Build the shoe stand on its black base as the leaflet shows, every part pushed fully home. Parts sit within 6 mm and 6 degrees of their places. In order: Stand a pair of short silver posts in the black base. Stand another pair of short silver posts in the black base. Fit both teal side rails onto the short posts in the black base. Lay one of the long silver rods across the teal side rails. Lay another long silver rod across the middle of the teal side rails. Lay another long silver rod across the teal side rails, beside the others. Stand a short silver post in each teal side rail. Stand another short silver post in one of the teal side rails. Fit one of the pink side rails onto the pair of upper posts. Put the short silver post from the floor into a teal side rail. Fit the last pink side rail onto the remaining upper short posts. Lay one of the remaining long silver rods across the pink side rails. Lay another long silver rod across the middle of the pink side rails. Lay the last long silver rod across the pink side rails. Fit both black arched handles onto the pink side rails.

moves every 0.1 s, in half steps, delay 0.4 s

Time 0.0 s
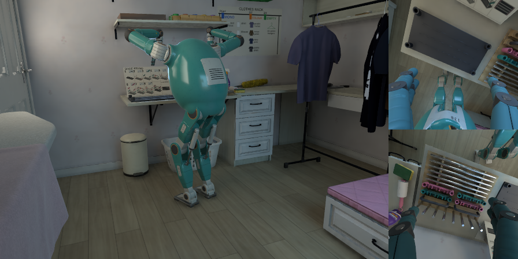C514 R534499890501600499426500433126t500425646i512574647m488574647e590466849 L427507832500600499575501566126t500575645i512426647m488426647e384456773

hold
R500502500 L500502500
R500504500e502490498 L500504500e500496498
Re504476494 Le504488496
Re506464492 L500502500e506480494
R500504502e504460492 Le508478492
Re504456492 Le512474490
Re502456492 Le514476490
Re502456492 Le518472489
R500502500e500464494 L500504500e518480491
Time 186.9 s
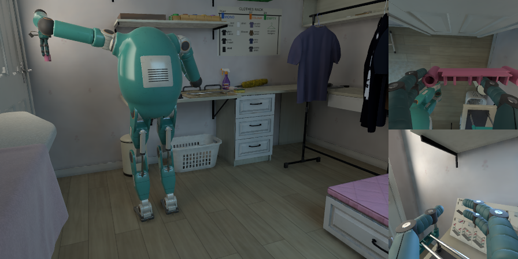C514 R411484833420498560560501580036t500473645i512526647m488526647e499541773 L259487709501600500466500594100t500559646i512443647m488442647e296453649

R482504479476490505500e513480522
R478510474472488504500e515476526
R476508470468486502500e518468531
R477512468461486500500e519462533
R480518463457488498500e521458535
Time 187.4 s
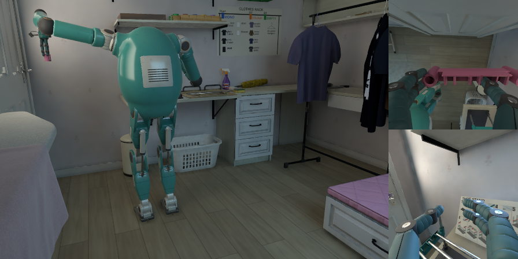C514 R408484830417503555555511583036t500473645i512526647m488526647e501538776 L259487709501600500466500594100t500559646i512443647m488442647e296452650

R484524460452492495500e525454536
R490530461449496492500e526448538
R496530462447500490500e525442536
R503536463442504487500e527438533
R513538463442510483500e527434531
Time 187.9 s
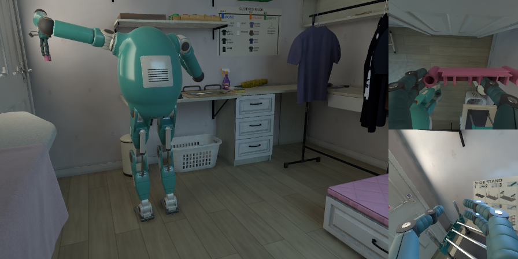C514 R402489821411520542546540579036t500473645i512526647m488526647e506528785 L259487709502600500466500594100t500559646i512443647m488442647e296452650

R524540467441518479500e528432527
R533542471442524477500e527430523
R540540474444532476500e526428519
R548540476446538476500e527428515
R557536480450542473500e527428511
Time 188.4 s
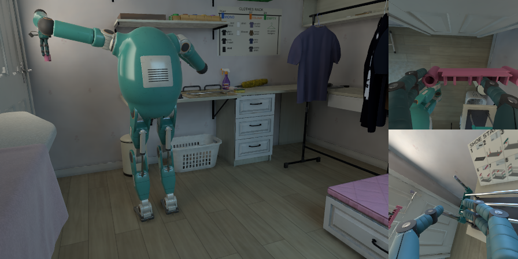C514 R403499810417549528556567548036t500473645i512526647m488526647e513512793 L259487709501600500466500594100t500559646i512443647m488442647e296452649

R564532483454546473500e524430507
R567526487460550473500e523432502
R569522488464554474500e522436498
R569514488471554475500e521440494
R567512489475552478500e518446490
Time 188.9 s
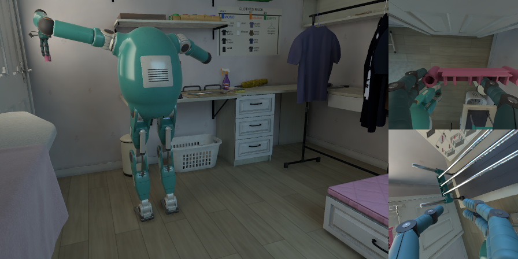C514 R417511803441578520578561491036t500473645i512526647m488526647e521493797 L259487709502600500466500594100t500559646i512443647m488442647e296452649

R563506489478552480500e518450490
R559506490480548482500e514456489
R553500491486544482500e512460489
R549498490489540484500e510466490
R541500490491534487500e510474490
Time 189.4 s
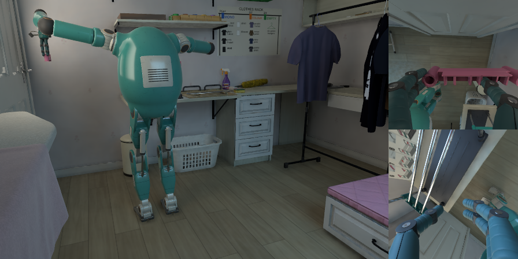C514 R436516800470594517571534438036t500473645i512526647m488526647e527477794 L259487709501600500466500594100t500559646i512443647m488442647e296452650

R531498494494526491500e508480490
R524496495496520493500e505484493
R516498497497514495500
R508500498
hold
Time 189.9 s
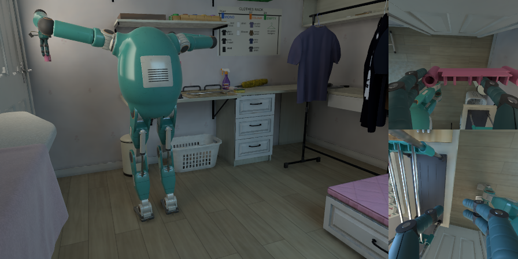C514 R450516798490599514546517413036t500473645i512526647m488526647e530468791 L259487709502600500466500594100t500559646i512443647m488442647e296452649

hold
hold
B500498500
B500494500
B501490499
B501485498
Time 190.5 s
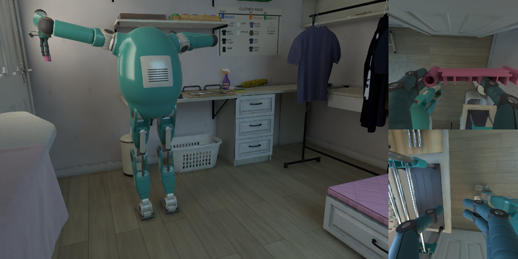C514 R453516797494599513539514409036t500473645i512526647m488526647e531467790 L259487709501600500466500594100t500559646i512443647m488442647e296452649

B501481498
B501477498
B501473497
B501470497
B502468497
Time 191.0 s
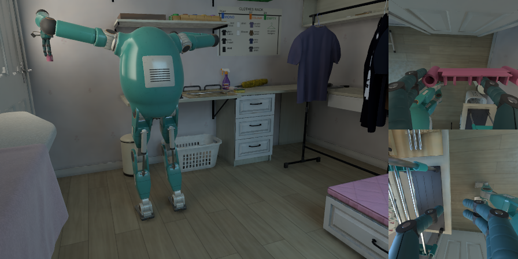C514 R458516799495599513539514409036t500473645i512526647m488526647e537467793 L264487712502600500466500594100t500559646i512443647m488442647e302452653

B502466497
L500500500 B502464496
B502463496
B502463496
B502463496
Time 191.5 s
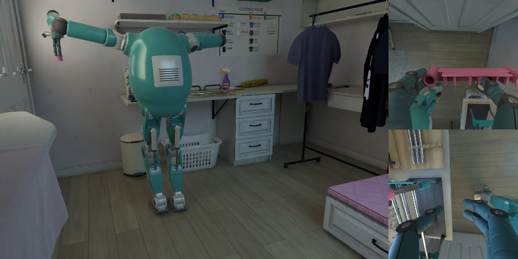C514 R473516806495599513538514409036t500473645i512526647m488526647e553467799 L278487721502600500467500594100t500559646i512443647m488442647e316452661

B502463496
B501464497
B501466497
B502468497
B502471497
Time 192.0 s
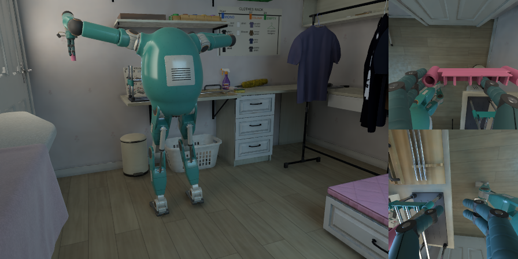C514 R493516814495599513536514408036t500473645i512526647m488526647e573467806 L297487732501600500469500595100t500559646i512443647m488442647e334452672

B501474497
B501477498
B501481498
B501485499
B501490499
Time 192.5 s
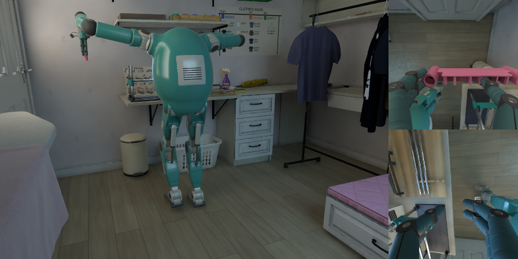C514 R510516821495599513535514408036t500473645i512526647m488526647e589467811 L313487741501600500470500595100t500559646i512443647m488442647e349452680

B500494499
hold
B502497500
B505493500
B507488500
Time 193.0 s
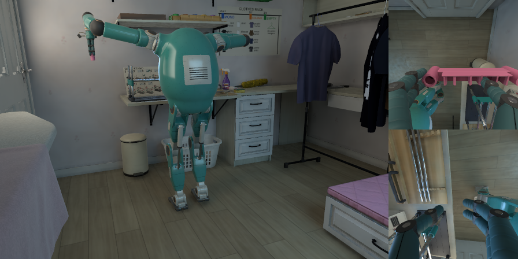C514 R519516824495599513535514407036t500473645i512526647m488526647e596467814 L321487745501600500470500595100t500559646i512443647m488442647e355452684

B509484500
B512480500
B514476499
B516472499
B517470499
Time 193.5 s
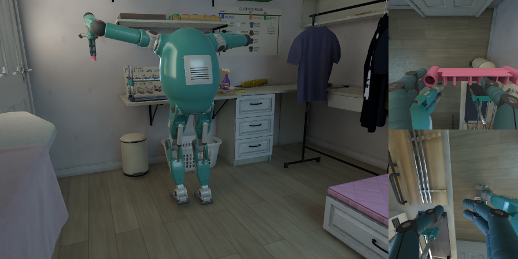C514 R521516827495599513535514407036t500473645i512526647m488526647e600467818 L324487749502600500470500596100t500559646i512443647m488442647e359452688

B519468500
B520466500
B521464499
B521463499
B522462499
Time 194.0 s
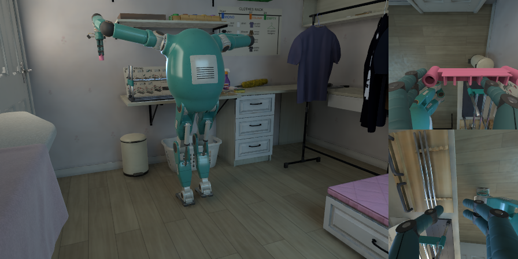C514 R532516840495599513535514407036t500473645i512526647m488526647e611467831 L335487762502600500471500596100t500559646i512443647m488442647e370452702

B522462499
B522463499
B521464499
B520465499
B519467500
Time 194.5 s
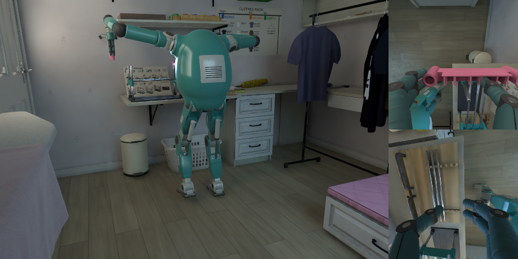C514 R547516857495599513534514407036t500473645i512526647m488526647e626467849 L349487780501600500471500596100t500559646i512443647m488442647e384452720

B518470500
B516473499
B514476499
B512479500
B509483500
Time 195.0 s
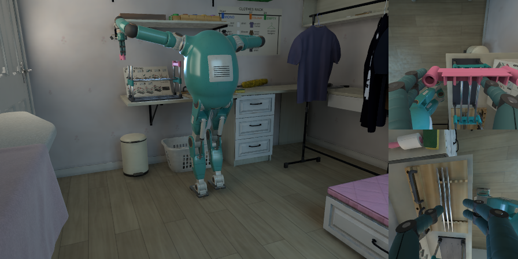C514 R562516874495599513534514407036t500473645i512526647m488526647e640467865 L364487798501600500471500596100t500559646i512443647m488442647e398452737

B507487500
B505492500
B502496500
hold
hold
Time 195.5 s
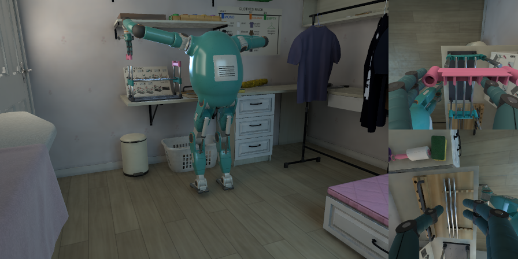C514 R571516885495599513534514407036t500473645i512526647m488526647e648467874 L372487808501600500471500596100t500559646i512443647m488442647e406452746

hold
hold
R499518502t500501500i500498500m500498500e497528505 L499500502
R499540502t500505500i500495500m500495500e494566510 L497500503
R497566505m500495500e491590506 L497500505
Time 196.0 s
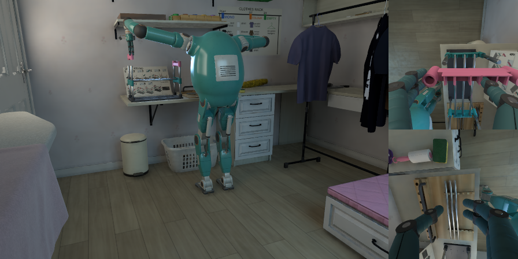C514 R572516886495599513534514407036t500473645i512526647m488526647e649467875 L373487809501600500471500596100t500559646i512443647m488442647e407452747

R496584507t500505500i500495500m500495500e492582500 L498500507
R494592510502498499500t500503499i500498499m500497499 L495498505
R494600508t500510497i500492498m500492498 L495500505
R494600508t500503499i500498499m500497499 L495498505
R494598508t500507498i500494499m500494499 L495500505501498502500
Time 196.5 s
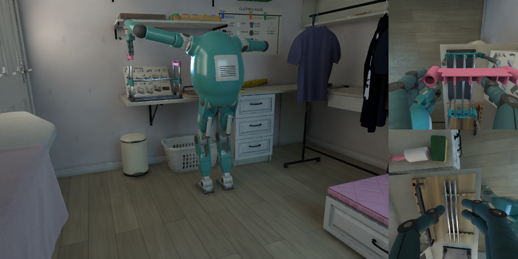C514 R571526887495599513534514407027t500477645i512522647m488522647e648483876 L373487810502600500471500596100t500559646i512443647m488442647e406452748

R496592507499498498500t500496502i500502501m500503501 L497500505
R496584507m500503501 L497500505
R497564505 L497500503
R499542504 L499500502
R499520502
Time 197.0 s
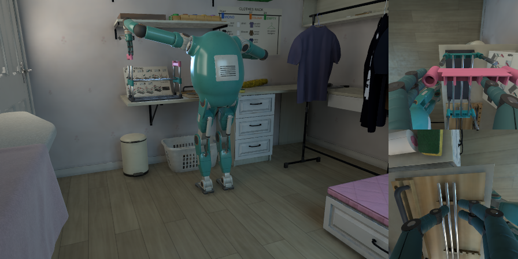C514 R569553889495599513535514407014t500485643i512516645m488515645e646499873 L371487812501600500470500596100t500559646i512443647m488442647e406451750

hold
L498500501
hold
L500500500
hold
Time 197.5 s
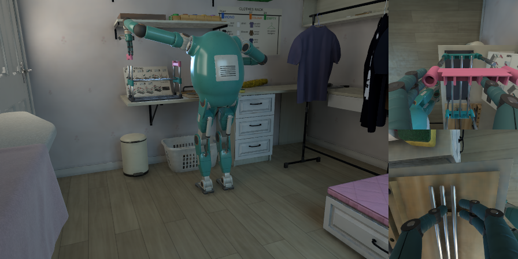C514 R568565890495599513536514408021t500480645i512518646m488519646e645504871 L371487812501600500470500596100t500559646i512443647m488442647e406451750

hold
L498518499499498498500
L498536499499496496500
L498544499
L499542498
L500534500
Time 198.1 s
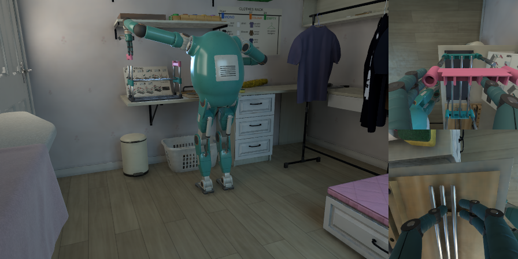C514 R568565890495599513535514408021t500480645i512518646m488519646e645504871 L371488812501600500470500595100t500559646i512443647m488442647e406451750

L500528500
L500524500
L499524498
L498518499
L496512499
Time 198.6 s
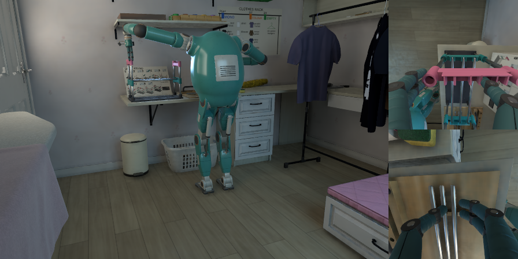C514 R568565890495599513535514408021t500480645i512518646m488519646e645504871 L371499812503600500469501595100t500559646i512443647m488442647e406451749

L496510499
L498510499
hold
L499506498
hold
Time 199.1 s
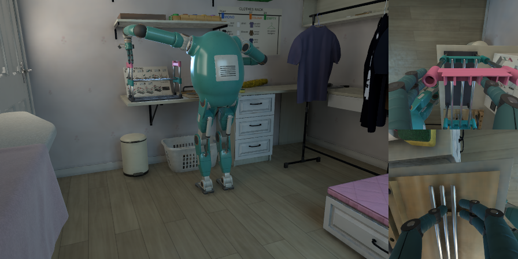C514 R568565890495599513535514408021t500480645i512518646m488519646e645504871 L370503812503600500469501595100t500559646i512443647m488442647e406452748

hold
L499502498t500484501i500511501m500513501
L499500498t500499500i500500501m500500501
L500498500t500502500i500499500m500499500
L500494500t500502500i500498500m500498500
L500486500t500503500i500497500m500497500
L500476500t500505500i500495500m500495500
L500464500t500504500i500496500
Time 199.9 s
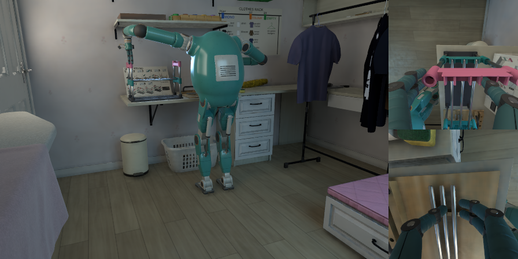C514 R568565890495599513535514408021t500480645i512518646m488519646e645504871 L370503812503600500469501595103t500560645i512441647m488440647e406452748

L501458502t500502500i500499500m500499500
L501468502t500499500m500501500
L500482500
L500492500
hold
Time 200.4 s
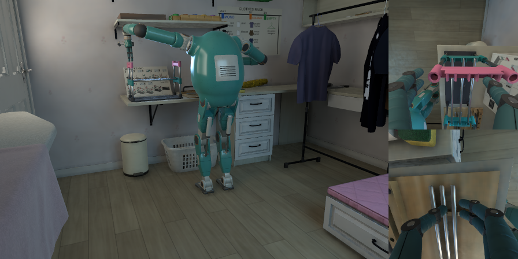C514 R568565890495599513535514408021t500480645i512518646m488519646e645504871 L370496812502600500469501595113t500566645i512436647m488435647e406451749

hold
hold
hold
hold
hold
L514500505t500492500i500508500m500508500
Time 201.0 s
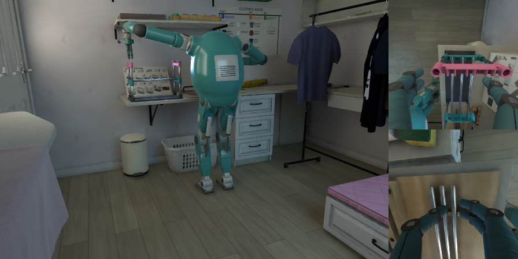C514 R568565890495599513535514408021t500480645i512518646m488519646e645504871 L370493812502600500469501595111t500565645i512437647m488436647e406450749

L532500512t500488500i500511500m500511500
L555498523i500511500m500511500e500510494
L576498532502500499500t500493500i500511500m500511500
L591498539t500496500i500511500m500512500
L597498541502498499500t500496500i500512500m500512500
L600496542502498501500t500494500i500512500m500512500
L599496540504500499500t500492500i500512500m500512500
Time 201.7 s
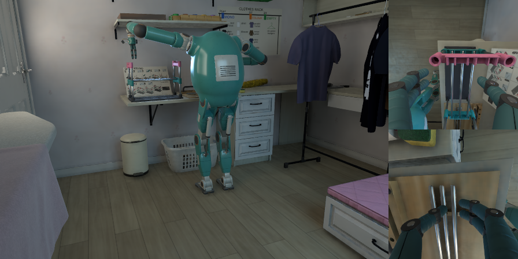C514 R568565890495599513535514408021t500480645i512518646m488519646e645504871 L381493817502600500469500595088t500553645i512449647m488448647e406452749

L600498542504500499500t500491500i500512500m500512500
L600498542t500491500i500512500m500512500
L600498542502500499500t500490500i500512500m500512500
L599498540t500488500i500511500m500512500
L599498540504500499500t500488500i500506500m500506500
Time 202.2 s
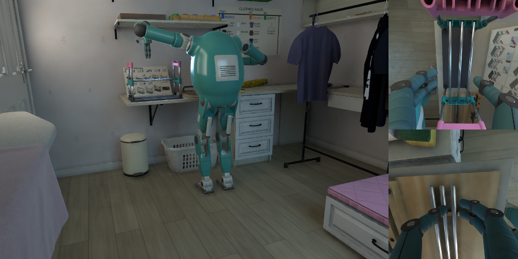C514 R568565890495599513535514408021t500480645i512518646m488519646e645504871 L408492827501600503468498595061t500544645i512466647m488466647e405449753

L600496542t500488500i500505500m500505500e501462566
L600496542504498499500t500491500i500501500m500501500e507456575
L600496542t500494498i500507498m500507498
L599500540502500499500t500497500i500501500m500501500
L599500540t500495499i500504499m500504499
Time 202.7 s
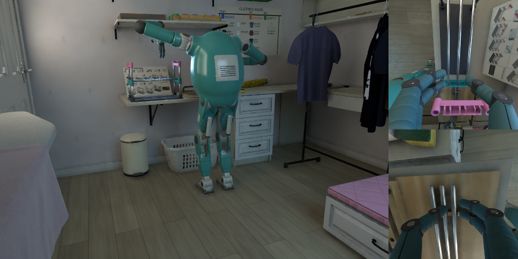C514 R568565890495599513535514408021t500480645i512518646m488519646e645504871 L435492839500600504468496595032t500528646i512479647m488479647e404441769

L599508540502500499500t500488497i500508498m500508498
L599518540504498501500t500499500i500500499m500499500e544460596
L595530539t500502501i500496501m500496501e549464595
L590542537
L580560531502500499500
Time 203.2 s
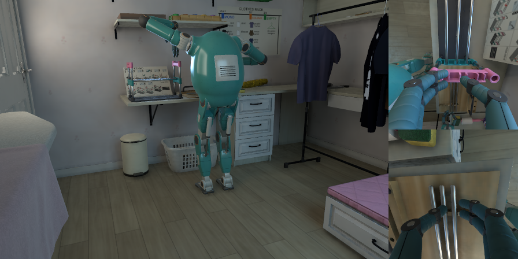C514 R568565890495599513535514408021t500480645i512518646m488519646e645504871 L462492850498600506467494594017t500518644i512485646m488485646e410429794

L567574528504500499500
L553588521504500499500
L541596516e539528572
L527602509504500501500
L516604506
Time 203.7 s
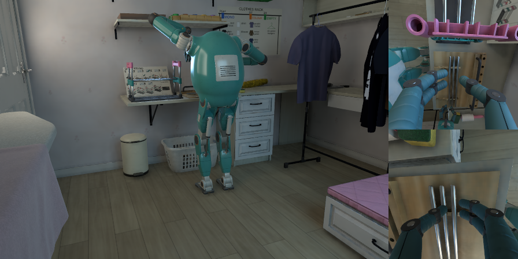C514 R568565890495599513535514408021t500480645i512518646m488519646e645504871 L485506859497600508466491594022t500520645i512481647m488481647e424425820

L507606502
L502606499502498501500
L499606498e518568545
L500604500504500501500e516572539
L500594500e512570530
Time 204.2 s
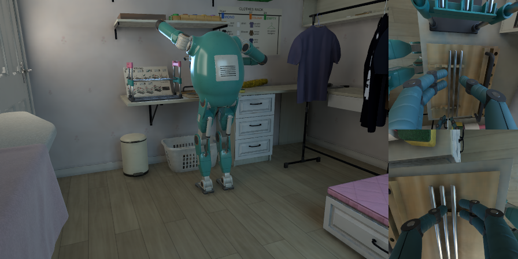C514 R568565890495599513535514408021t500480645i512518646m488519646e645504871 L492534862496599511466489593022t500520645i512481647m488481647e432437839

L499580498e510562522
L500554500
L500532500
L500512500
hold
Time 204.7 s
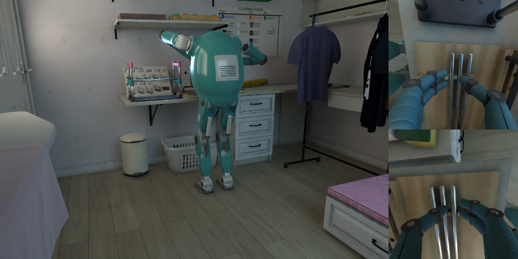C514 R568565890495599513535514408021t500480645i512518646m488519646e645504871 L492560862495599513466486593022t500520645i512481647m488481647e437456848

hold
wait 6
Le511486503
Le532464510
Le547448515
L502500499e555446515
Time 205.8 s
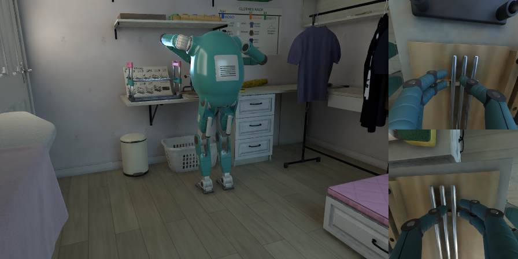C514 R568565890495599513535514408021t500480645i512518646m488519646e645504871 L492564862495599513466486593022t500520645i512481647m488481647e437459849

Le559448512
Le558454510
Le538472505
hold
hold
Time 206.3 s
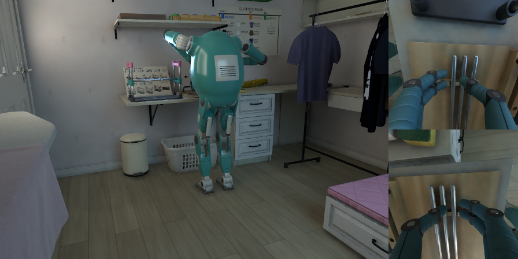C514 R568565890495599513535514408021t500480645i512518646m488519646e645504871 L492564862495599513466486593022t500520645i512481647m488481647e449447852

hold
hold
R499516502t500503500i500498500m500497500 L500518506t500497500i500503500m500503500
R497530505t500505498i500497499m500497499 L498536509500502500500t500496499i500504499m500504499
R497536503t500502500i500498500m500498500 L498540507t500498500i500503500m500503500
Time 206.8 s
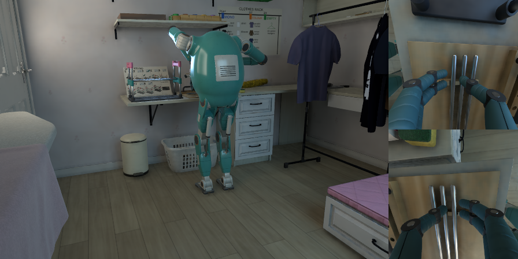C514 R568565890495599513535514408021t500480645i512518646m488519646e645504871 L492564862495599513466486593022t500520645i512481647m488481647e454444853

R499530502t500506498i500496499m500496499 L499532502t500495498i500505498m500505498
R502524499502500499500t500499501i500500501m500499501 L500524500t500488496i500509497m500509497e486532504
R502516499t500504498i500497499m500497499 L502514499t500499500i500501500m500501500e482528501
Rt500497501i500501501m500501501 L500506500t500504502i500497501m500497501
Rt500498501 L500504500t500506503i500496502m500495502
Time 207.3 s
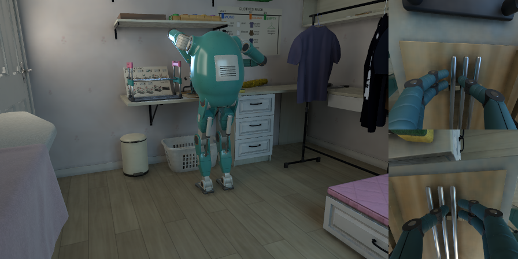C514 R568571891495599513536513407016t500483645i512516646m488516646e644508870 L492571863495599513466486593016t500517645i512484646m488484646e453451855

Lt500505502m500497501
Lt500505502
R498500501t500502501i500496500m500496500 Lt500499501i500504500m500504500
Rt500503501i500495500m500495500 Lt500497501i500505500m500505500
Rt500504501i500495500m500495500 Lt500496501i500506500
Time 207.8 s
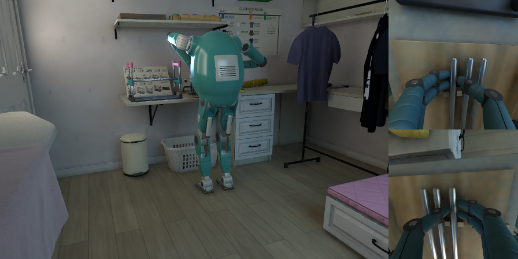C514 R568574890495599513536514408014t500485645i512516646m488516647e644509869 L492574863495599513466486593013t500515645i512485646m488485646e451455855

Rt500501500i500495500m500494500 Lt500501500i500501500m500505500
Rt500506497i500496498m500495498 Lt500491496i500508497m500507497
Rt500516492i500488495m500488495 Lt500481490i500515493m500514493
Rt500526486i500482491m500482491 Lt500473485i500521490m500520490
Rt500527485i500481490m500480490 Li500520490m500519491
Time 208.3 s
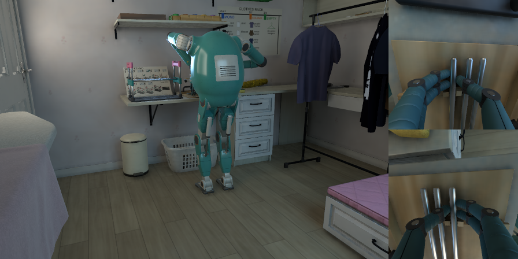C514 R568574891495599513536514408009t500486646i512513647m488513647e644509869 L492574863495599513466486593009t500513646i512487647m488487647e451455855

Ri500480490m500479489 Li500520490
Lt500476486m500520491
hold
hold
R500486500 L500486500
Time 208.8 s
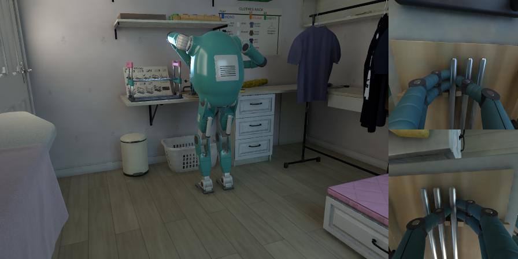C514 R568574891495599513536514408006t500488645i512511646m488511647e644509869 L492574863495599513466486593005t500511644i512489646m488489646e451455855

R500468500 L500468500
R499440502 L501442502e498442484
R499420502 L499420502e500422475
R497402503 L499404504e497408464
R497396503 L499398504e495408456
R495392505499502502500 L500394506e493410448
